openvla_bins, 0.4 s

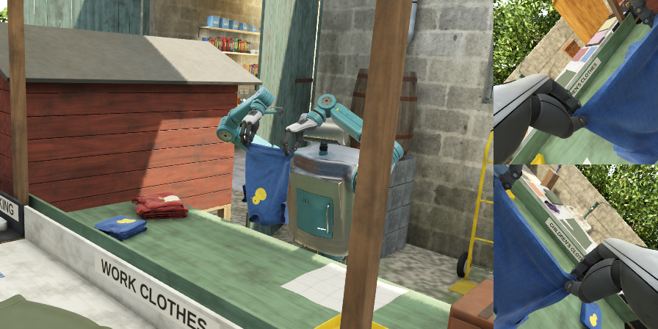R 5 -86 1998, -15 99 5, -49 -3 -87, 0, tips 16 42 123, 19 57 125, 4 55 124. L 160 -44 1838, -22 97 12, 86 13 50, 0, tips 18 -43 123, 22 -57 126, 4 -54 124. Base. Camera 718, 6 -98 -20

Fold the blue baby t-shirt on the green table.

129 129 129 128 127 128 0 128 128 128 128 128 128 128 128 128 129 129 129 128 128 128 2 128 128 128 128 128 128 128 128 128 128 128 128
